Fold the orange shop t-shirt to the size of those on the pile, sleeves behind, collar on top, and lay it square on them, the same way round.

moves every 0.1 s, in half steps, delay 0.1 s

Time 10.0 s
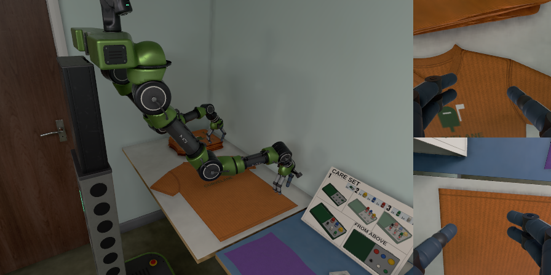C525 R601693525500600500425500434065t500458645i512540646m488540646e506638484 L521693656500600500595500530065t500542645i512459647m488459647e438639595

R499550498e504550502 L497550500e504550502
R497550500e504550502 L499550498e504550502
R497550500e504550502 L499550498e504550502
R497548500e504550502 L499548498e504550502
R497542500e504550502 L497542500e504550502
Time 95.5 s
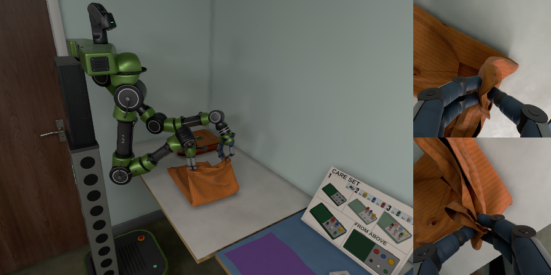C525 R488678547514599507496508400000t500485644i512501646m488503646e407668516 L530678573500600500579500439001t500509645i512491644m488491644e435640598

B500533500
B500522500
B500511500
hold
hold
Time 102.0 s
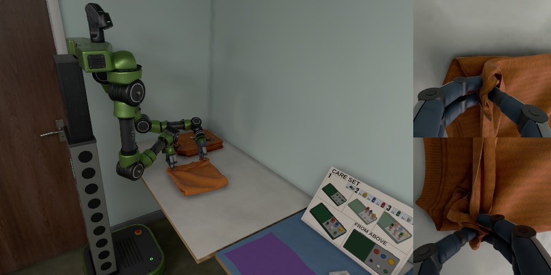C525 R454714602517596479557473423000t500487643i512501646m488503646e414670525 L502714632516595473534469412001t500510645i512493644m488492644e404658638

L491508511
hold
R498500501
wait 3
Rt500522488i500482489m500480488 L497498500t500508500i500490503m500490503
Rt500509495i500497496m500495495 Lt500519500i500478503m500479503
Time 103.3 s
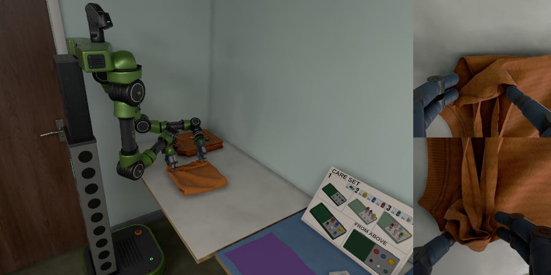C525 R453715603517596479557473423051t500464646i512531648m488533648e414670526 L500716634516595473534469412067t500543645i512459647m488459647e403658639

Rt500499500i500506500
hold
R496500501 L498498501
R495500504 L495498504
R495498506 L495498506
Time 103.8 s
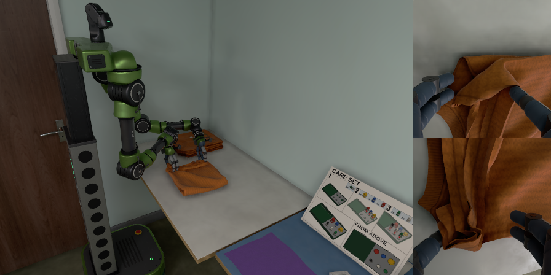C525 R453716603517596479557473423073t500454646i512545647m488545647e414670526 L500716634516595473534469412073t500545645i512455647m488455647e403658639

R494496509 L493496507
R491496511 L491496511
R489496513 L489496513
R488496514 L489496515
R489496515 L489494515
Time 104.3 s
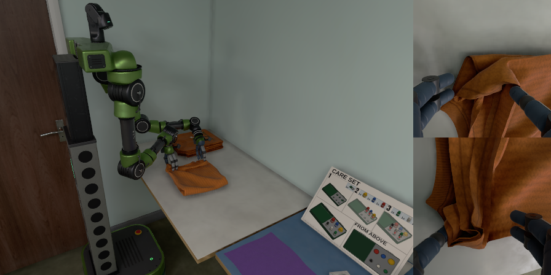C525 R451715606517596479557473423073t500455646i512545647m488545647e415670527 L499715636516595473534469412073t500545645i512455647m488455647e402658639

R487496517 L488494518
R487496517 L487496517
R487494517 L487496517
R487494517 L487494517
R487492517 L487492517
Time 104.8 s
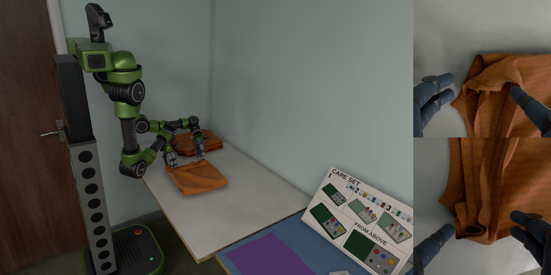C525 R449714609517596479557473423073t500455646i512545647m488545647e416670529 L497714640517595473534469412073t500545645i512455647m488455647e401659640

R489492515 L489490515
R491488514 L489486513
R491484511 L491482511
R493476510 L491476509
R493470507 L493470507
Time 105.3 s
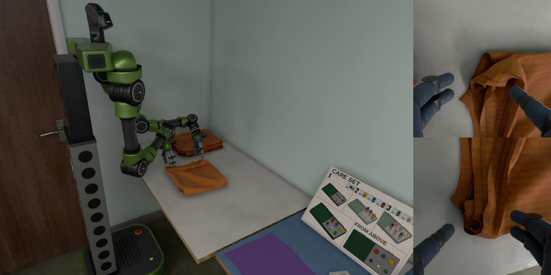C525 R447713612517596479557473423073t500455646i512545647m488545647e417670531 L495712643517595473534469412073t500545645i512455647m488455647e399659641

R495464506 L495466506
R495462504 L496462505
R496462501 L497462502
R497466500 L497464500
R499476498
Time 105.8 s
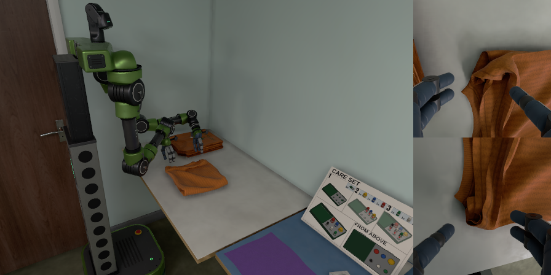C525 R446706613517596479557473423073t500455646i512545647m488545647e418670533 L494706644517595473534469412073t500545645i512455647m488455647e399660642

L499488498
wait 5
R499500498
hold
hold
R499498498 L497496500
R499488498e500488500 L497486500e501488502
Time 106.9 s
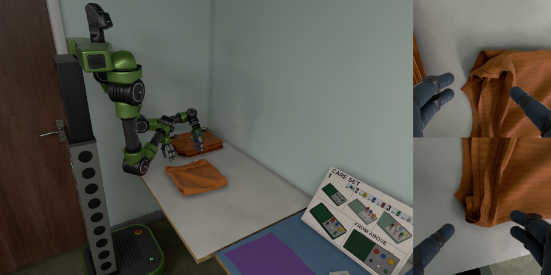C525 R447703613517596479557473423073t500455646i512545647m488545647e418670534 L494703644516595473534469412073t500545645i512455647m488455647e399660642

R499472498e500472500 L497472500e501472502
R499458498e500458500 L499458498e501458502
R499458498e500456500 L499456498e503456500
R499468498e500468500 L499468498e503466500
R499484498
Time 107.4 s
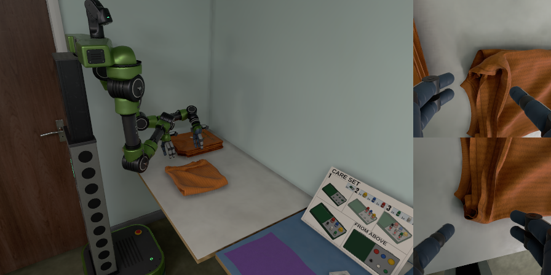C525 R447697613517596479557473423073t500455646i512545647m488545647e418665534 L494697644516595473534469412073t500545645i512455647m488455647e399654642

L499494498
hold
hold
R510498497502496496500t500505500i500495500m500495500 L492496506503500500500t500494501i500505500m500505500
R526498496501490492500 L485496513504498502500
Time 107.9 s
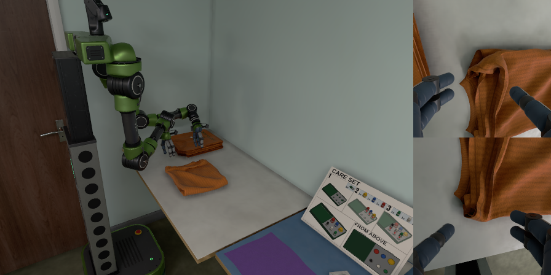C525 R447695613517596479557473423073t500455646i512545647m488545647e418662534 L494695644516595473534469412073t500545645i512455647m488455647e399652642

R546500492502484486500t500505500 L476494522508496504500t500495500m500505500
R562500490502478482500 L471494528509494506500t500497500i500505500m500505500
R572500487500474480500t500510499i500492499m500492499 L466492532512494506500t500494499i500505500m500505500
R577498484500472480500t500503500i500497500m500497500 L462492532511492509500t500499500i500503500m500502500
R577496484499472478500t500499500i500499500m500499500 L461492531513492508500t500493499i500504499m500505499
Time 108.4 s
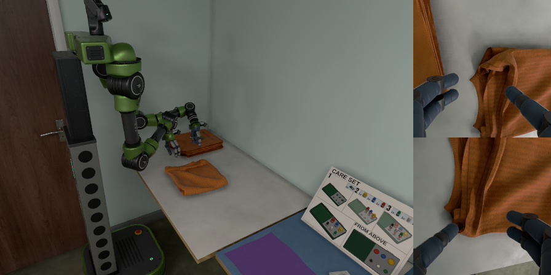C525 R455696612527595482562469428063t500460646i512540647m488540647e418662534 L490695648515596477537473411061t500539646i512461647m488461647e396653642

R576496482499470478500t500496500 L461492528511492509500t500502500i500500499m500499500
R573496482498470477500 L460494524511492509500i500499500m500499500
R568496481496470478500 L461496521511490509500m500498500
R565494480495470479500 L461496518511490509500
R560494481494470482500 L463496517510490507500
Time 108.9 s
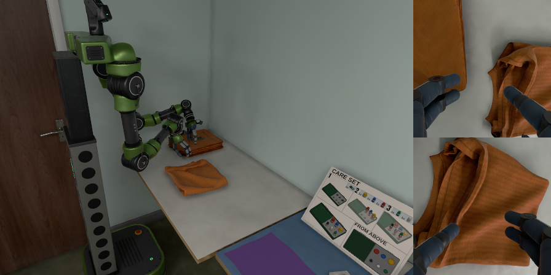C525 R472695609544589489570459442060t500461645i512538647m488538647e418662533 L482694655510599486544483412057t500537645i512464646m488463647e392655641

R557494483493470483500 L462496512510490507500
R553496484493470483500 L464496511509490506500
R549496487493470483500 L463498507509490506500
R544496486491470484500 L462498505507490507500
R538496488489468485500 L462498502507490507500
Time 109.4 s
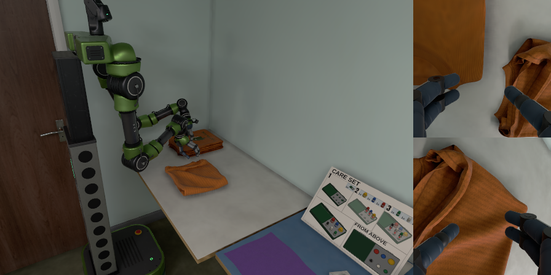C525 R486694606557582497575446463060t500461645i512538647m488538647e419662533 L474693658505600495551493415058t500538645i512463647m488463646e386657639

R533496491489468485500 L463500500506490505500
R528498495489468485500 L463500497505490506500
R525498497488466487500 L463502497504490505500
R522498499486466488500 L464502494504492505500
R520498500486466488500 L463504490504492505500
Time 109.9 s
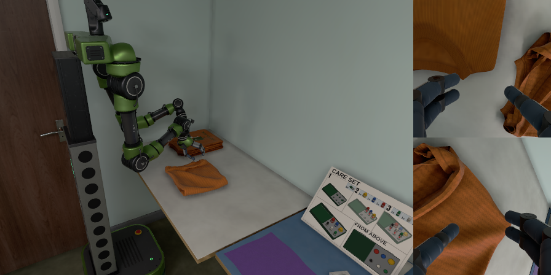C525 R493694604565576506576436485060t500461645i512538647m488538647e419662533 L466693659501600499558498418058t500538645i512463647m488463646e381659636

R520500503487468489500 L461506484504492505500
R522500506485468489500 L460508479501492504500
R523498508485470489500 L460510475502492503500
R527498510483470490500 L459512470501492502500
R528500512483472490500 L461512466501492502500
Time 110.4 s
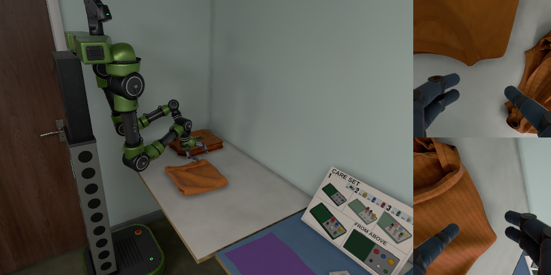C525 R498693605569571514571430510060t500461645i512538647m488538647e420662534 L459695656498600501563502422058t500538645i512463647m488463646e374661632

R531500512481472491500 L461512464501492502500
R529500513481472491500 L460512462500492503500
R531498515480472492500 L461514459
R532500517481474494500 L464512460500494500500
R532500517481474494500 L464512460499494498500
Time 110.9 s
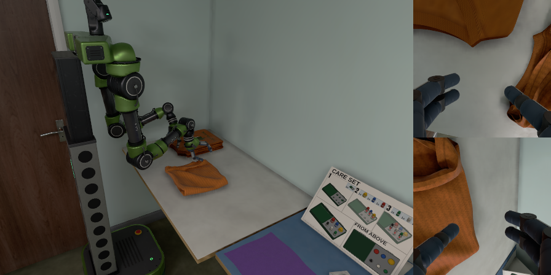C525 R505694608570569519562429533060t500461645i512538647m488538647e423662539 L451698648497600501567503426058t500538645i512463647m488463646e364662627

R530500518479474495500 L466510460499494498500
R528502519479474495500 L470508462499494498500
R527502520480474497500 L476506463
R525504521480474500500 L480506465499496498500
R522504521480474500500 L484504467500494497500
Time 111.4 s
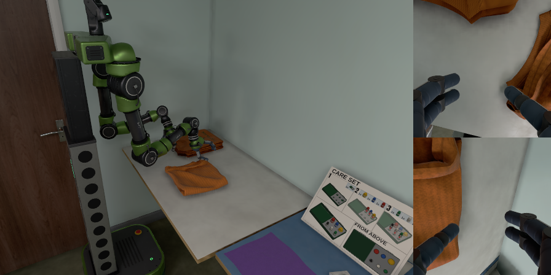C525 R511694613568570522551433554060t500461645i512538647m488538647e428661545 L444700640498600501570502428058t500538645i512463647m488463646e354662623

R520506520480472502500 L488502469499494496500
R515508521481472504500 L495500472
R512510521480472507500 L502500476499496496500
R508512521480472507500 L508500477499496496500
R506512523480470507500 L511500477499496496500
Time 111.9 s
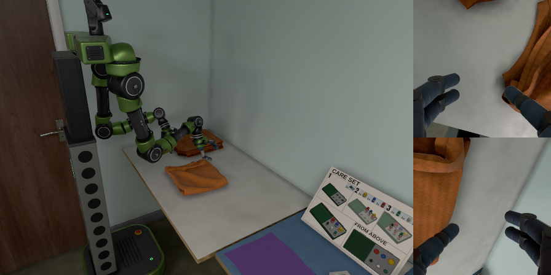C525 R515696617562574525541442571060t500461645i512538647m488538647e434659551 L442700635499600500572501430058t500538645i512463647m488463646e349662622

R502514523481470508500 L511498477498496497500
R500516524480470510500 L512498476498496497500
R496518525479470512500 L512500476496496495500
R494518526479468512500 L511502475
R492518526479468512500 L511504475499498496500
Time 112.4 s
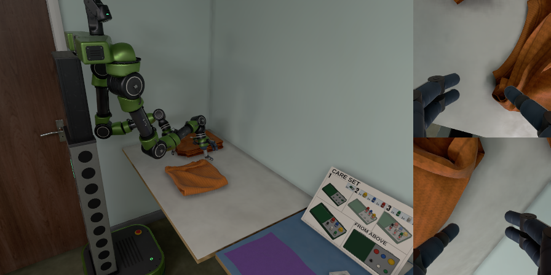C525 R516700622551582526525457587060t500461645i512538647m488538647e438656557 L445700630502600499574498433058t500538645i512463647m488463646e348662623

R489518523479470512500 L510504473499498496500
R490512517485480511500 L508502480
R493506507
hold
R499498498500498500500
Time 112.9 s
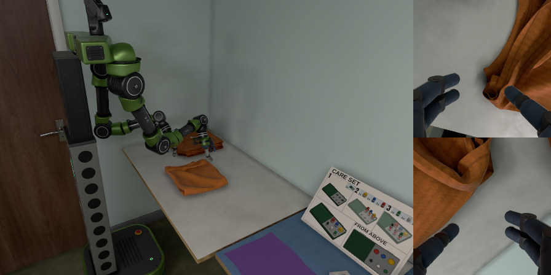C525 R514703627539589523512470595060t500461645i512538647m488538647e441654563 L448701625505600498575495434058t500538645i512463647m488463646e348662623

R499498498
hold
hold
R493506507494490505500 L502502489499500498500
R487512517485480511500 L505506479
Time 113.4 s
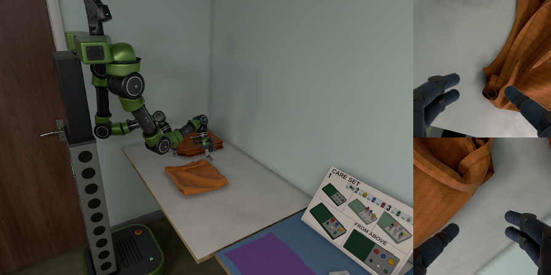C525 R514703627539589523511470595060t500461645i512538647m488538647e441654562 L448701625505600498575495434058t500538645i512463647m488463646e348662623

R482516523481472514500 L507508473496498498500
R478518524478468518500 L508510470
R475516523478468518500 L507514468496498498500
R472516523478468521500 L505516466
R468514521478468521500 L503520466497500500500
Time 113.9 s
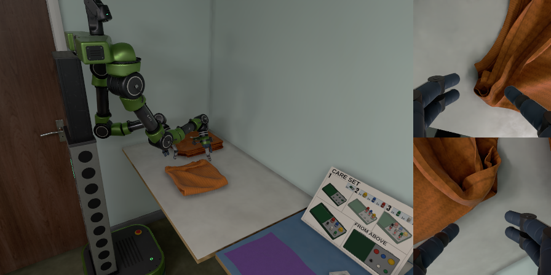C525 R510707632524596517493484599060t500461645i512538647m488538647e444650569 L449704620506600496576493435058t500538645i512463647m488463646e348662624

R465512520478468521500 L501520464496500501500
R464510519479468522500 L500522466496500501500
R467508516481472521500 L498524467496500501500
R472506513484476519500 L499522471496500501500
R477504509488482514500 L498518477
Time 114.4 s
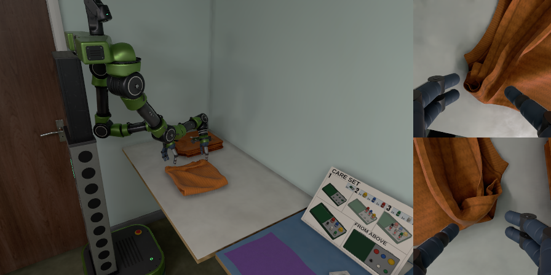C525 R503710635506600505473497596060t500461645i512538647m488538647e447645577 L450708613505600494576492435058t500538645i512463647m488463646e347662625

R484500504491488509500 L498510484498500501500
hold
hold
L499500498
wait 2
R499504498 L499504498
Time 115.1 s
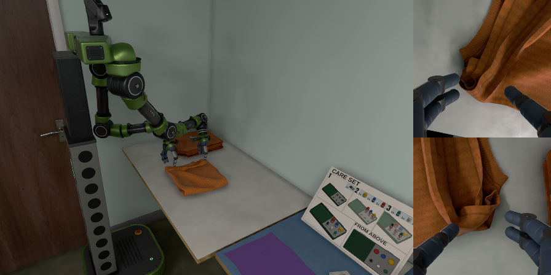C525 R500710636501600500467500594060t500461645i512538647m488538647e448643580 L450710610505600493576492435058t500538645i512463647m488463646e347662625

R500508497 L499508498
R499514496499500498500 L500514500
R499518496496500498500 L501518502
R499522496 L501520502
R501522494496500498500 L501522502
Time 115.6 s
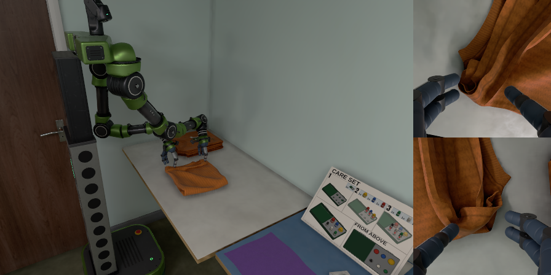C525 R501712636502600500467501594060t500461645i512538647m488538647e448642581 L450712611505600493576492435058t500538645i512463647m488463646e347662625

R501524494495500496500 L500526503
R501524494493500497500 L501526502499500498500
R499524496493500497500 L501526502
R499524496 L501526502
R499524496496500498500 L501524502
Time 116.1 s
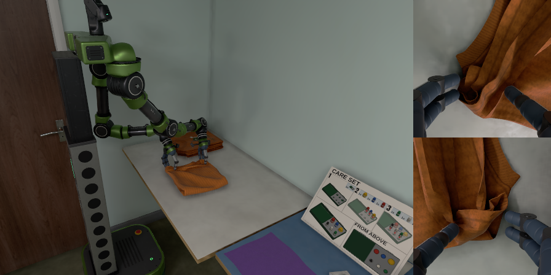C525 R501718635503600495467505594060t500461645i512538647m488538647e449640584 L450718611505600492576491435058t500538645i512463647m488463646e348662625

R501522494496500498500 L501522502
R501518494496500498500 L500518500
R499514496 L498514501t500499500
L498510501
hold
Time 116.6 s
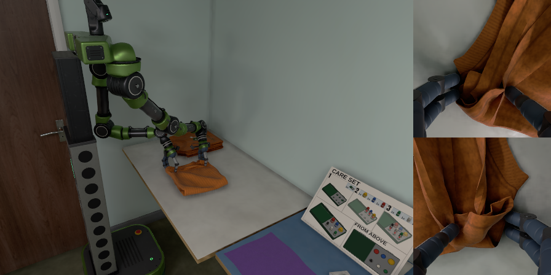C525 R501722635505600492467509594060t500461645i512537647m488538647e451637587 L451722612505600492576491435059t500539645i512463647m488463646e348662625

Ri500501500
Rt500499501
hold
Ri500502500 L499504498
Lt500499501
hold
Ri500502501 Lt500498501
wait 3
Lt500499500i500501501
Rt500499500i500503501
hold
hold
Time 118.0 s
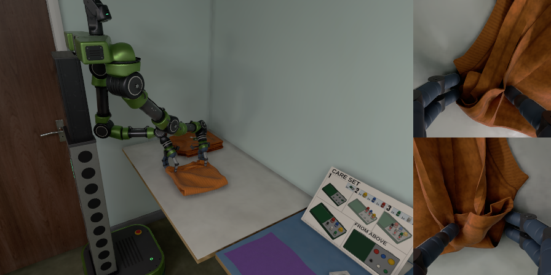C525 R501722635505600492467509594060t500461646i512538646m488538647e451636587 L451722612506599492576490435058t500538646i512463647m488463646e348662625

Rt500498500 Lt500499499
hold
Li500501500
Ri500504501
hold
Rt500499499
Ri500503500
hold
hold
Rt500500501 Lt500499501
Ri500502500
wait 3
R499504496497500500500t500504500i500497500m500496500 L499506498498500501500t500495500i500505500m500504500
Rt500505500i500495500m500495500 L499506498497500500500m500505500
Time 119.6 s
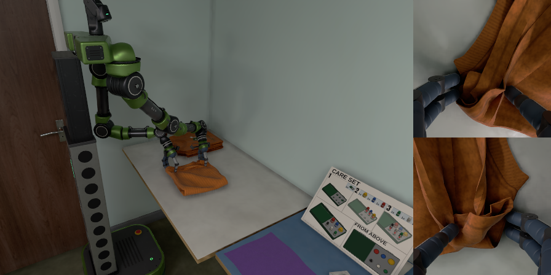C525 R501722635505600492467509594061t500460645i512539646m488538647e451636587 L451722612506600492576490435058t500538646i512463647m488463646e348662625

R499504498496500498500 Lt500495500
Rt500505500m500495500 L497506500497500500500t500495500i500505500m500505500
R498504497498500497500t500505500i500495500m500495500 L497506500497500500500t500495499i500505500m500505500
R499504496t500505500i500495500m500495500 Lt500494499i500505500
R499504496496500498500t500505500m500495500 L497506500497500500500i500505500m500505500
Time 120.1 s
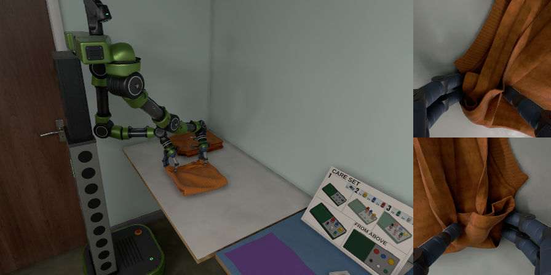C525 R501722635506599490467511594052t500465645i512536646m488532647e452634589 L451722612507599490576489435049t500535646i512468646m488468646e348662625

Rt500505500i500496501m500495500 L497506500497500500500t500495500m500505500
R498504497496500498500t500505500i500496501m500495500 L497506500497500500500i500505500
Rt500505500i500496501m500495500 L497506500497500500500t500495500m500505500
R498506494496500498500t500505500i500495500m500495500 L496506498496500498500t500495500i500504500m500505500
Rt500505500i500495500m500495500 Lt500495500i500504500m500505500
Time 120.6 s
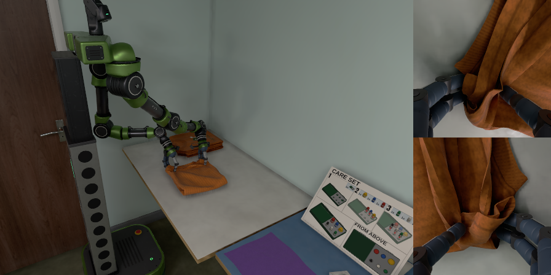C525 R501722635507599489467513594041t500470646i512532646m488525647e452633591 L451722612508599488575487436041t500531646i512472646m488474646e348662625

R498506494496500498500t500505500m500495500 L496506498497500500500t500495500i500504501m500505500
R498506494496500498500t500505500i500496501m500495500 L499506498497500500500t500500499i500504501m500505500
R498506494496500498500t500506500i500496501m500495500 L499506498497500500500i500504501m500505500
R498506494496500498500t500506500m500494500 L499506498497500500500i500504500m500505500
Rt500506500i500496501m500494500 L499506498497500500500i500504500m500505500
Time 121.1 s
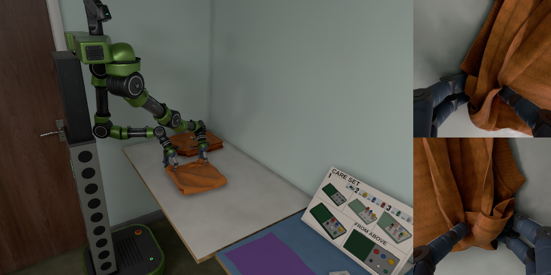C525 R501722635508599487467515593033t500474646i512528646m488519647e453630593 L451722612509599487575484436035t500530645i512476646m488479647e347662624

Rt500507500i500496501m500494500 Lt500501501i500504501m500505500
Rt500502499i500496500m500494499 Li500504501m500506500
Ri500496500m500494499 Li500504501m500506500
Ri500496500m500494499 Li500504500m500506499
Rm500494500 Li500504501m500506500
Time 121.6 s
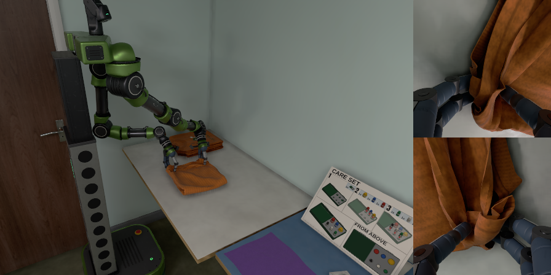C525 R501722635508599485468517593023t500477646i512523646m488513647e453628594 L451722612510598485575483436031t500532646i512482646m488486647e347662624

Rt500501500i500496501 Li500504501m500506500
Rm500494500 Li500504501m500506500
Rt500501500i500496501m500493499 Li500505500m500507499
Ri500495500m500493499 Li500506500m500507499
Ri500495500m500493499 Li500506499m500507499
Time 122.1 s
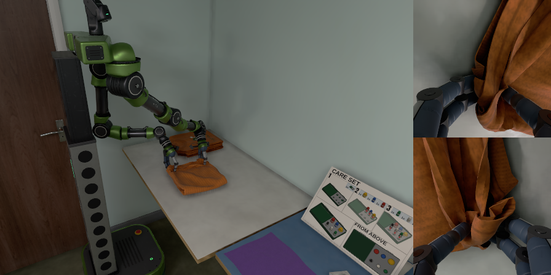C525 R501722635509599485468517593019t500476646i512518647m488507648e453628594 L451722612510598485575483436025t500533646i512488647m488493647e346662624

Ri500495500 Li500506500
Rt500501500i500495500 Li500506499
Ri500495500 Li500506499
Ri500494500 Li500506499
Ri500494500 Li500506499
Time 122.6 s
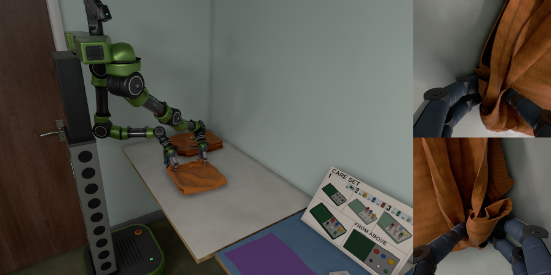C525 R501723635509598485468517593016t500475646i512513647m488504648e453628594 L451723612510598485575483436021t500534646i512494647m488497647e347662624

Ri500494499 Lt500491498i500506497m500507497
R498502494i500493499 L498502497t500479494i500513493m500515492
Ri500493499 L498500497t500469488i500520488m500522487
R499498496 L498498497501500502500t500470488i500519489m500521487
R499496496503500500500i500493499 L499496498
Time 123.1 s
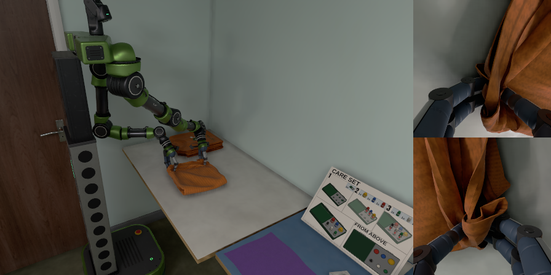C525 R501722635509598485468517593014t500474646i512508647m488503648e453629594 L451723612510598485575483436009t500528644i512501644m488502645e346662624

R499494496t500504499i500496498m500496498 L499494498502500503500t500474490
R498492494503500500500t500516494i500488494m500487493 L499492498
R499490496503500500500t500527489i500482490m500479489 L498490497504500502500
R499490496504500502500t500530485i500479487m500477486 L498490497504500502500
R501488494505500504500t500527487i500481489 L499486496504500502500
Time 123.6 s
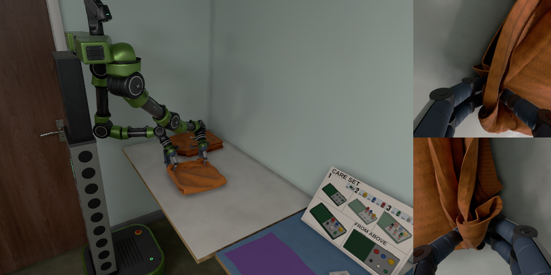C525 R501721635508599486467516593005t500479644i512502645m488500646e452633591 L451721612508599486575485436006t500526644i512502644m488502645e347662624

R502484496508500504500m500479487 L500484497505500504500
R501480494508500504500 L502482496508500504500
R503478493509500506500 L501480494509500506500
R501476492509500506500 L503476493512500506500
R503478493509500506500 L501476494512498506500
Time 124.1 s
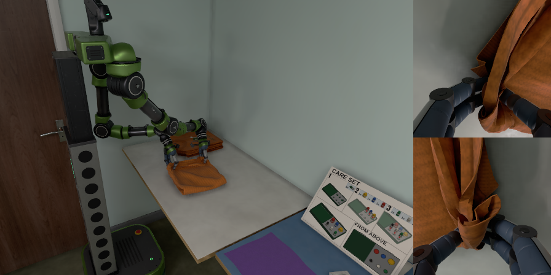C525 R502718634505599491467510594003t500480644i512501645m488499646e450638585 L451718612506599491576489435006t500526643i512502644m488502645e348662625

R499484496508500504500
hold
hold
L499498498
hold
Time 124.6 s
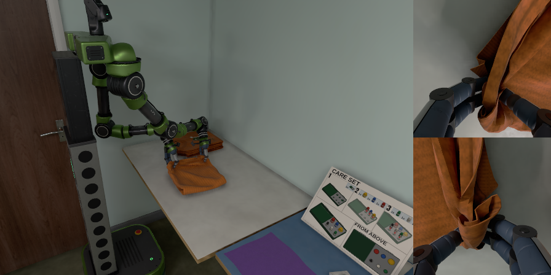C525 R502715634502600496467505594003t500480644i512501645m488499646e449641582 L451715611503600496576495436006t500526643i512502644m488502645e349662625

hold
hold
hold
L499502496
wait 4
L499498498
R499490498e502490503 L499490498e503492500
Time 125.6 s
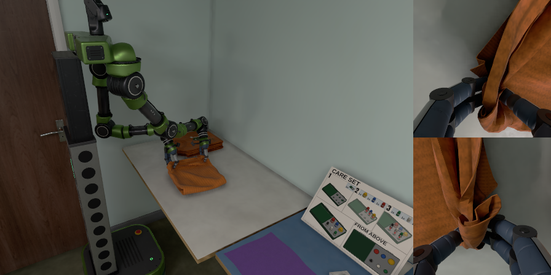C525 R502715634502600496467505594003t500480644i512501645m488499646e449641582 L451716611503600496576495436006t500526643i512502644m488502645e350662625

R499478498e501478502 L499478498e503480500
R499462498e501462502 L499462498e503464500
R498448497e501452502 L497448500e503454500
R498434497e500448500 L497434500e503448500
R499436498e501446502 L497436500e503446500
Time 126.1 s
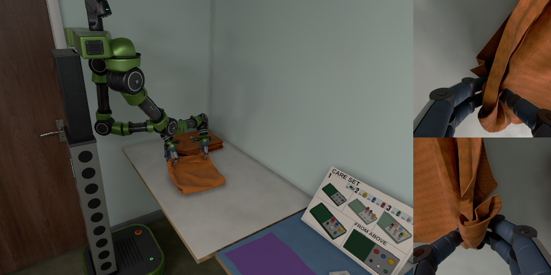C525 R502709634502600496467505594003t500480644i512501645m488499646e449637581 L451709611503600496576495436006t500526643i512502644m488502645e350657625

R499440498e501444502 L499442498e503446500
R499442498e502442503 L499444498e504446499
R499442498e502442503 L499444498e503446500
R499444498e502442503 L499444498e503446500
R499446498e502442503 L499446498e503446500
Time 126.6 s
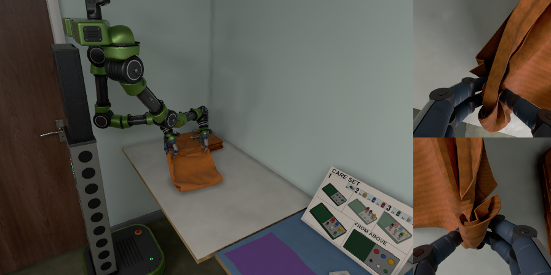C525 R502697634502600496467505594003t500480644i512501645m488499646e449625581 L451698611503600496576495436006t500526643i512502644m488502645e350646625

R499444498e502442503 L498444497e503446500
R499444498e502442503 L499444498e503446500
R499444498e502442503 L499446498e503446500
R499446498e502442503 L497446500e503446500
R499450498e504442505 L499452498e502446499
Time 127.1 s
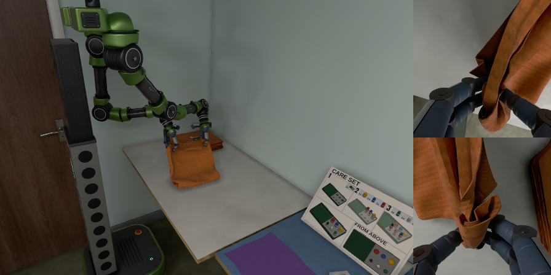C525 R502685634502600496467505594003t500480644i512501645m488499646e449614581 L451685611503600496576495436006t500526643i512502644m488502645e350634625

R499462498e504444505 L499462498e502450499
R499476498 L498478497
hold
hold
hold
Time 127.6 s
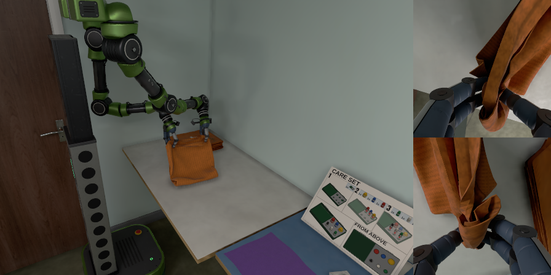C525 R502679634502600496467505594003t500480644i512501645m488499646e449605582 L451680611503600496576495436006t500526643i512502644m488502645e350626625

hold
R498498497
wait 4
R505496494503502500500 L502494503502504503500
R512492489507506503500 L506490508506508505500
R521488485512510506500 L513486511511514509500
